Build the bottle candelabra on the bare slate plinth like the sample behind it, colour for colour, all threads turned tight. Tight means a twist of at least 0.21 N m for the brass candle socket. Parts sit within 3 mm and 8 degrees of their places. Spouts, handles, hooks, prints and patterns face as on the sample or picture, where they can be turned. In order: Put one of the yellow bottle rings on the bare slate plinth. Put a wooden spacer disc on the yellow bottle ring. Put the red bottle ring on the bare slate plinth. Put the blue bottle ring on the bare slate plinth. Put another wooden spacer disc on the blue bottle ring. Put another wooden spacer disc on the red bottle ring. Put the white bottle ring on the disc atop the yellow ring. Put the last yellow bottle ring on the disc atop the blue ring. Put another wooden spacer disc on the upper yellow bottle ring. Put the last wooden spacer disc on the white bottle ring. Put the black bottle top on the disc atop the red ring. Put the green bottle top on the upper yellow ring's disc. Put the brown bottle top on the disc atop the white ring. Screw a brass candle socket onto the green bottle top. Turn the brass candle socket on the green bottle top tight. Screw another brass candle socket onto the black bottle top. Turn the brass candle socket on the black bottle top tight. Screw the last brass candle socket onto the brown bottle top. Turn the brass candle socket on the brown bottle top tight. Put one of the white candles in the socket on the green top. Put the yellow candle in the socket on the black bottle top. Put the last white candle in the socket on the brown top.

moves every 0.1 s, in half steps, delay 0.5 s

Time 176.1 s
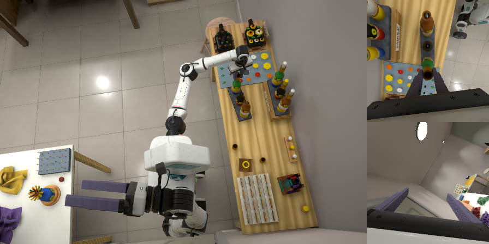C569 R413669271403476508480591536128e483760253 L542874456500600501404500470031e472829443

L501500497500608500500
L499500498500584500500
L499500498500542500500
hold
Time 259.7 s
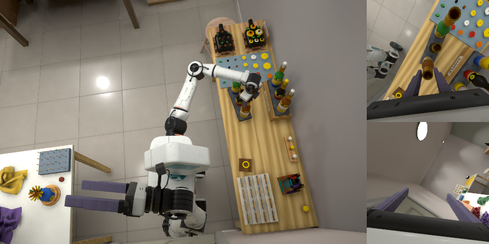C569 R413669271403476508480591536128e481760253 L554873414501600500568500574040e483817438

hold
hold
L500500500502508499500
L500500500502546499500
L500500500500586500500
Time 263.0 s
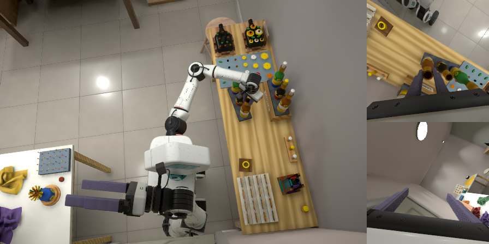C569 R413669271403476508480591536128e482760253 L554874415500600501438500578031e484821439

hold
hold
L499500498500500500510
L499500498500500500509
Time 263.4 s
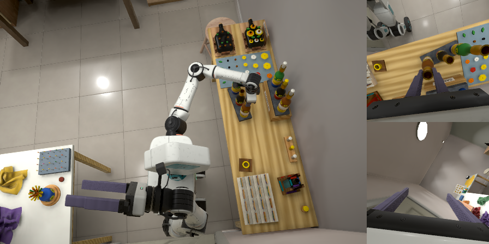C569 R413669271403476508480591536128e482760253 L554874414501600500507500600031e484821439

hold
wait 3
L501500502500492500500
L501500502500454500500
L500500500500414500500e499490498
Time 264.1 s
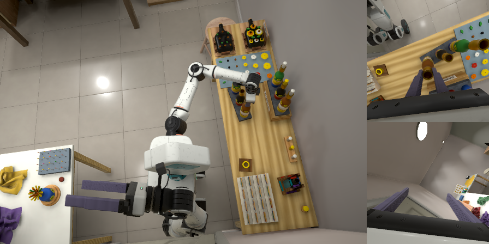C569 R413669271403476508480591536128e482760253 L554874414501600500511500599040e484821439

L500500500500396500500
L500498500500394500500
L500500500498394501500
L500500500498392501500
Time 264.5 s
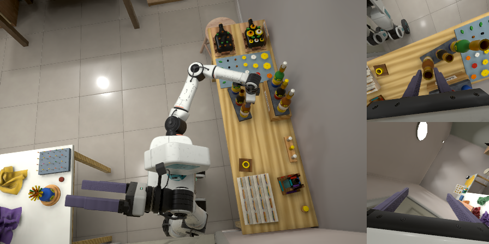C569 R413669271403476508480591536128e482760253 L554874414501600500505500600040e484821439

L500500500500392500500
L500500500500392500500e500496500
L498502501500392500500
L500500500500392500500
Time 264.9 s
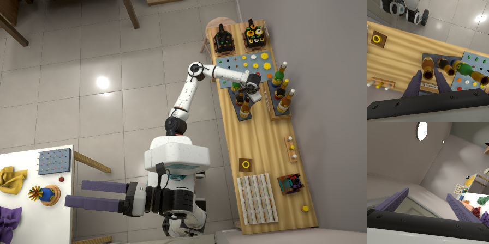C569 R413669271403476508480591536128e481760253 L554874414500600501434500575040e484820439

L500500500500394500500
L500500500500394500500e497492499
L500500500500392500500
L500498500500392500500
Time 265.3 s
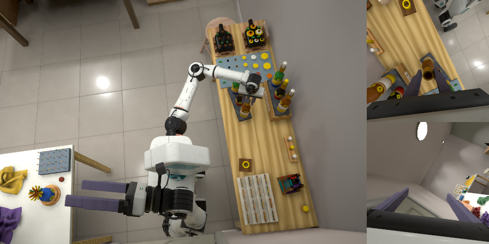C569 R413669271403476508480591536128e483759253 L554874414500600500400500504040e484820439

L500500500500392500500
L500500500500392500500
L500500500500394500500
L500500500500394500500e498494501
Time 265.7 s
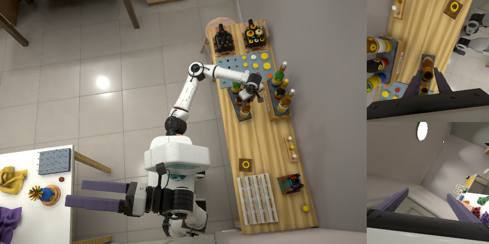C569 R413669271403476508480591536128e481760253 L554874414499600500428500430040e484819438

L500500500500392500500
L500500500500392500500
L500502500500392500500
L500500500500392500500e497492499
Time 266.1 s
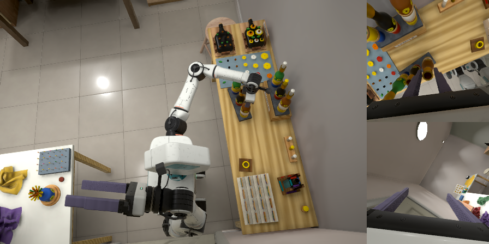C569 R413669271403476508480591536128e481760253 L554874414499600500501500400040e484819438

L500500500500392500500
L500498500500394500500
L500500500500394500500
L500500500501392502500
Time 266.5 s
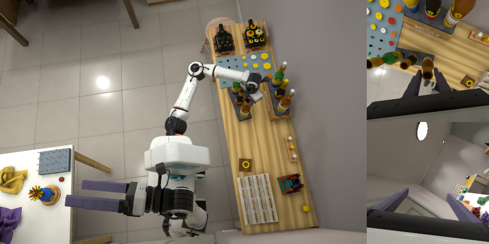C569 R413669271403476508480591536128e483760253 L554874414500600499573500432040e483819438

L500500500501392502500
L500500500500400500500e500496500
L500500500500438500500
L500500500500478500500
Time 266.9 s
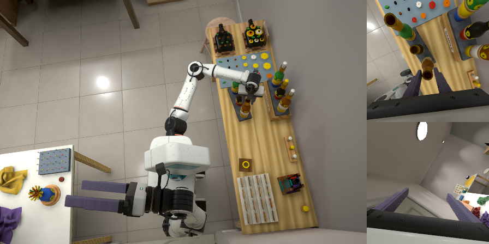C569 R413669271403476508480591536128e481760253 L554874414500600499600500506040e483818438

hold
L500500500500500500460
hold
hold
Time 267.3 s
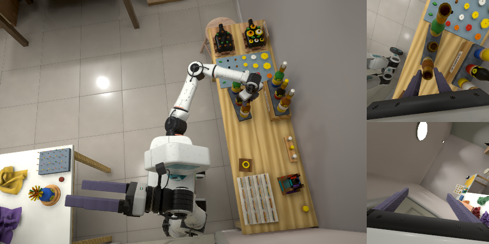C569 R413669271403476508480591536128e482759253 L554874414500600500569500572040e483818438

hold
hold
hold
L500500500500508500500
